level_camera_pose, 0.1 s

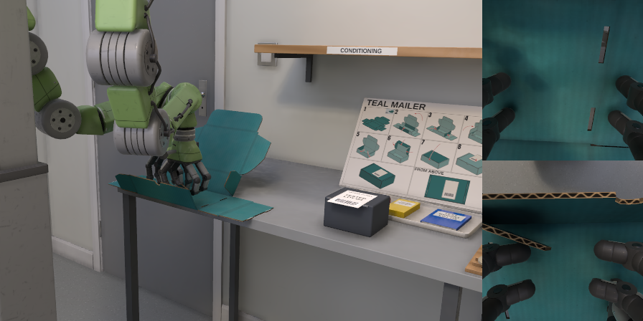R -146 386 1291, 0 100 1, -80 -1 59, 49, tips 18 -32 131, 18 33 132, -18 30 131, -18 -32 131. L -205 393 1403, 2 100 1, -82 1 58, 93, tips 19 55 146, 18 -54 147, -18 -54 146, -18 53 146. Base. Camera 1211, 0 22 98, 100 -2 0
R463596573500600501420499559049t500500500i500500500m500500500r500500500 L449598601502600501418501558093t500500500i500500500m500500500r500500500 B500500500

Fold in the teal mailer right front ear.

R461598573500600500420500560048t500501500m500502501r500500501 L448603600500600500420500559093t500499500i500500502m500499500r500494503
